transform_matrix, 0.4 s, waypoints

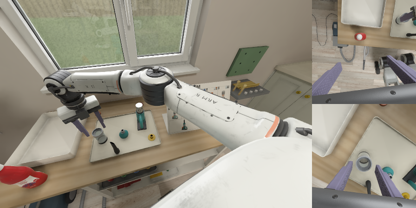R 532 82 780, 0 -1 -100, 18 -98 1, 64. L 397 341 1010, 0 0 -100, 0 -100 0, 128. Base. Head -28 43. Camera 143 -39 1210, 64 -35 -68, -48 -88 0
right matrix: 0.984 0.179 0.000 0.532 0.179 -0.984 -0.006 0.082 -0.002 0.006 -1.000 0.780; gripper: 0.064
left matrix: 1.000 0.000 0.001 0.397 0.000 -1.000 0.002 0.341 0.001 -0.002 -1.000 1.010; gripper: 0.128
base: 0.000 0.000 0.000
head: -0.497 0.751

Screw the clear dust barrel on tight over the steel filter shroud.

right matrix: 0.984 0.178 0.004 0.534 0.178 -0.984 -0.003 0.083 0.004 0.003 -1.000 0.738
left matrix: 1.000 0.000 0.001 0.397 0.000 -1.000 0.001 0.340 0.001 -0.001 -1.000 1.010
